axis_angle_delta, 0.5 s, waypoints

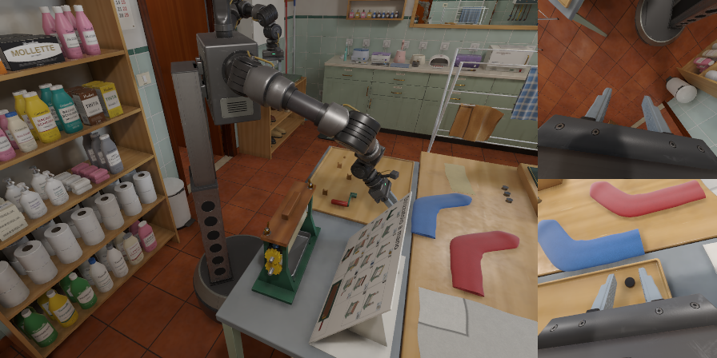R 576 -476 906, 52 -48 -71, -67 -74 1, 39. L 349 389 1231, 0 0 -100, -98 20 0, 54. Base. Camera -112 -1167 1614, 22 81 -55, 96 -28 -3

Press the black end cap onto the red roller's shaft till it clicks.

right position: 0.1 0.1 -4.2; rotation: -0.18 -0.98 0.00 0.5
left position: 0.0 0.0 0.0
base: 0.0 0.0 0.0
